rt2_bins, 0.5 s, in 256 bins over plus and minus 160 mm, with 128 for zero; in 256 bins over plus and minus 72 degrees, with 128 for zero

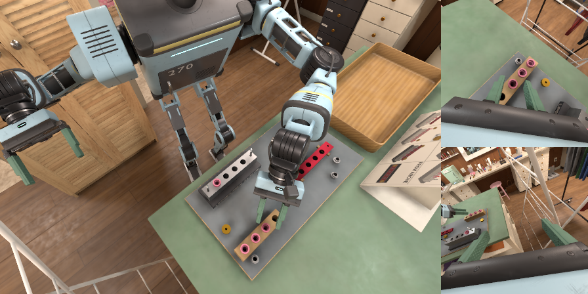R 363 -457 249, 87 12 -48, 9 -99 -8, 110. L 678 -49 97, 46 -47 -75, -71 -70 0, 40. Base. Camera 761 -201 702, -48 20 -85, 46 89 -5

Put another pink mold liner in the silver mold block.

0 128 128 128 128 128 128 0 132 124 116 128 128 127 162 128 128 128
